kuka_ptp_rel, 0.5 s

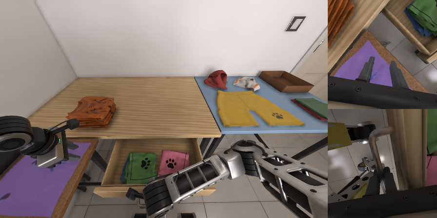R joints 49 10 -105 116 42 -91 20, 185 17 716, 3 0 -100, 100 2 3, 12. L joints 94 93 -112 136 65 -67 -10, 322 338 862, 27 0 -96, -82 -52 -23, 36. Torso joints 383. Base. Head 0 42. Camera 124 0 1263, 74 0 -67, 0 -100 0

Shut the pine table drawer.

R: PTP_REL {A1 1.20, A2 0.12, A3 0.30, A4 -1.14, A5 -1.28, A6 0.28, A7 -0.89}
R: GRIP(5.8)
